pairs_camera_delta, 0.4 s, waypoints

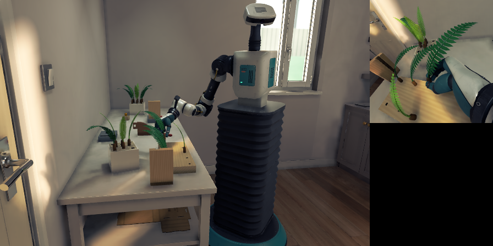R -106 62 1288, 15 82 -56, -99 8 -15, 7, tips 15 35 124, 24 58 125, 6 57 125, -10 42 56, -22 41 51. Base. Camera 1269, 1 -97 -26

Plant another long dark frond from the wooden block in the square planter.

position x=-43 y=-69 z=+10 rotation rx=+15.0 ry=+1.5 rz=+2.3 grip=-7 thumb thumb_x=+2 thumb_y=+14 thumb_z=-5 index index_x=-2 index_y=-7 index_z=-2 middle middle_x=+0 middle_y=-6 middle_z=-3 ring ring_x=+0 ring_y=+0 ring_z=+0 little little_x=+0 little_y=+0 little_z=+0 | base forward=+0 left=+0 turn_left=+0.0
